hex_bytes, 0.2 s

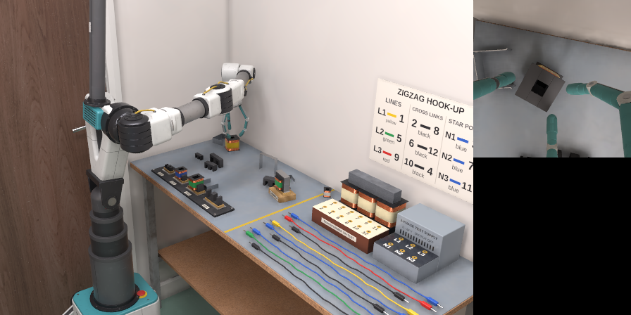R -11 953 2335, 4 100 8, 30 7 -95, 68, tips 0 -63 200, 25 14 200, -25 14 200. Base. Camera 1837, 0 42 91, 100 0 0

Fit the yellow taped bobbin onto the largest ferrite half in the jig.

7F38108AE7F27FC7FF9C9800800800800800800800800800800800800
